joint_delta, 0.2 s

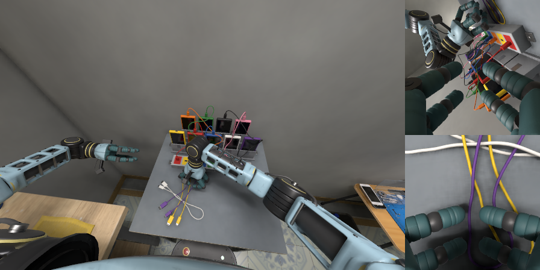R joints 45 -1 -69 74 56 -96 -6, 367 83 14, -25 8 -97, 31 95 0, 12, tips 19 -14 109, 19 14 109, -19 14 109, -19 -14 109. L joints 12 76 -37 77 161 -83 -153, 404 334 150, 11 -97 -21, 58 23 -78, 20, tips 19 18 131, 19 -18 131, -19 -18 131, -19 18 131. Torso joints 744. Base. Camera 131 13 622, 66 8 -75, 13 -99 0

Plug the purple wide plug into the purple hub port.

R496502498501498504500501t500500500i500500500m500500500r500500500 Lm500500500r500501500
